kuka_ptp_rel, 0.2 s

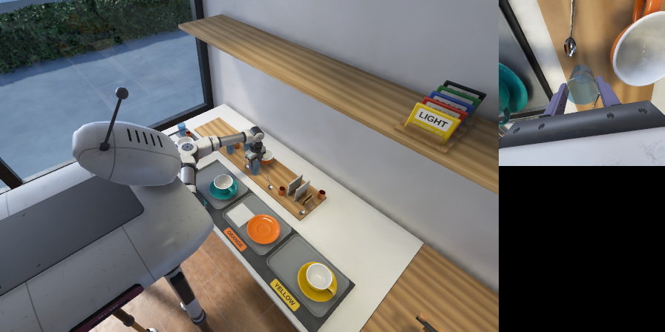R joints -65 91 96 80 88 85 74, 780 248 79, 0 0 -100, 100 0 0, 53. Torso joints 634. Base. Camera 88 -490 1123, 46 52 -72, 76 -65 1

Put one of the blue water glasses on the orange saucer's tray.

PTP_REL {A1 -1.21, A2 1.30, A3 -0.89, A4 3.09, A5 -0.89, A6 0.89, A7 -1.81}
GRIP(44.9)
